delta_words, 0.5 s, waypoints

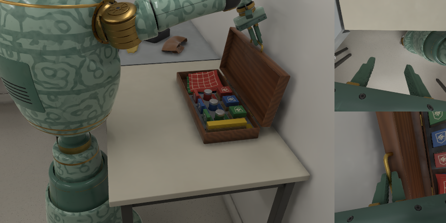R 365 447 1163, 45 88 -14, -89 42 -16, 8. L -347 535 1317, 0 100 1, -4 1 -100, 60. Base. Camera 1537, 1 56 83, 100 -1 0

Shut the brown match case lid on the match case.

R left 53 up 7 near 11 tipright 2 close 7 L left 1 tipaway 0 B500500500
